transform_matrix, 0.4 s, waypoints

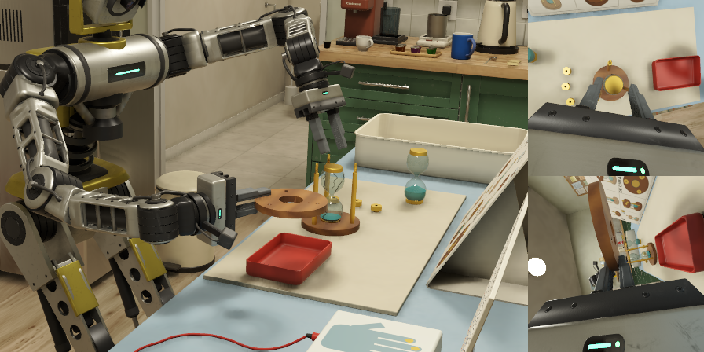R 612 -211 974, 31 95 0, 0 0 -100, 12. L 549 141 985, 45 -7 -89, -16 -99 0, 47. Base. Camera 1401 -1405 1451, -53 80 -29, 83 56 3
right matrix: 0.951 -0.001 0.308 0.612 -0.308 0.002 0.951 -0.211 -0.001 -1.000 0.001 0.974; gripper: 0.012
left matrix: 0.881 -0.158 0.445 0.549 -0.139 -0.987 -0.074 0.141 0.451 0.003 -0.892 0.985; gripper: 0.047
base: 0.000 0.000 0.000

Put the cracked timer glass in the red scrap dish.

right matrix: 0.951 0.000 0.309 0.612 -0.309 0.000 0.951 -0.210 0.000 -1.000 0.000 0.974; gripper: 0.000
left matrix: 0.881 -0.160 0.445 0.547 -0.141 -0.987 -0.076 0.142 0.452 0.004 -0.892 0.944
